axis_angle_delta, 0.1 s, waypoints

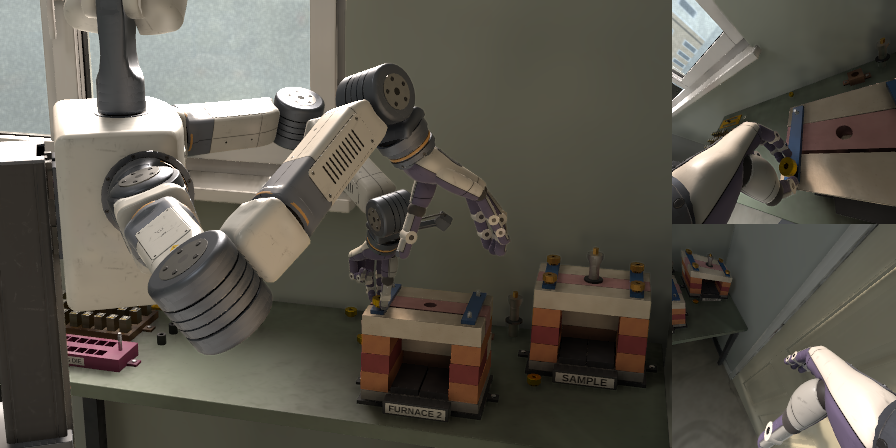R 420 -381 491, 0 0 -100, 100 0 0, 96, tips 15 -12 123, 21 106 124, 4 106 125, -13 107 122, -28 104 102. L 508 152 208, 0 0 -100, -1 -100 0, 27, tips 15 -25 124, 24 -67 125, 7 -68 126, -10 -40 65, -22 -39 59. Base. Camera -41 -1502 896, 26 92 -30, 96 -27 0

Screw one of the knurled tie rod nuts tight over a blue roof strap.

right position: 0.0 0.0 -0.1; thumb: 0.0 0.0 0.0
left position: 0.0 0.0 0.0; rotation: 0.48 -0.45 -0.75 0.3; gripper: 0.8; thumb: -0.1 -0.3 0.0; index: 0.0 0.4 0.0; middle: 0.0 0.6 0.0; ring: 0.0 0.0 -0.1; little: 0.0 0.0 0.0
base: 0.0 0.0 0.0
